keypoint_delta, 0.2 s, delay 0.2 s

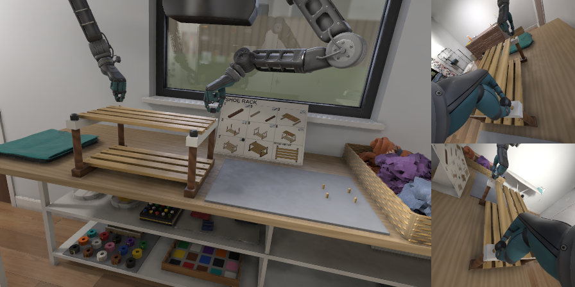R -405 178 1094, 1 100 0, 77 -1 -63, 10, tips 16 29 124, 15 64 125, 7 45 62, -10 43 55. L 6 177 1003, -1 100 1, 97 1 24, 10, tips 15 -30 124, 15 -66 125, 7 -45 63, -10 -43 56. Base. Camera 426, 2 31 95, 100 -8 0

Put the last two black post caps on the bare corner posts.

R501505500508500494492500508t501510498i501489497m500499501r500499501 L501505500490500499509500503t501491498i501510498m500500500r500500500 B500500500
